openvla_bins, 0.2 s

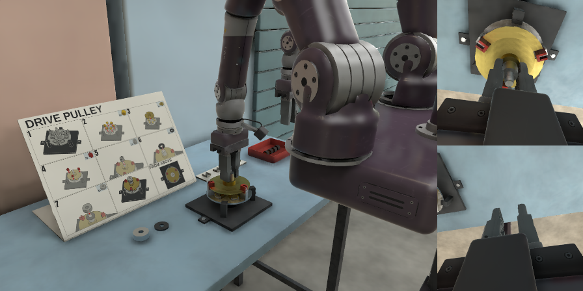R 210 -78 1052, -1 93 36, 67 -26 69, 25. L 28 75 925, 0 93 36, 68 -26 68, 23. Base. Camera 1344, 0 -93 -36

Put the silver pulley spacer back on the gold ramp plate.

128 128 128 128 128 128 67 127 129 128 128 128 128 106 128 128 128
